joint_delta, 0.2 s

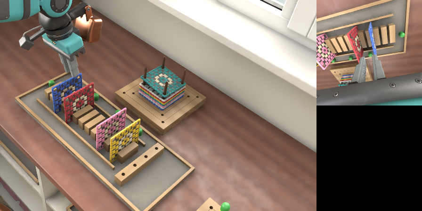R joints 11 -16 116 -4 70 -2, 516 -108 948, 14 -10 -98, 16 98 -8, 16. Camera -34 -667 1593, 64 33 -70, 55 -83 11

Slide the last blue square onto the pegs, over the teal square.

R510476534549492480500
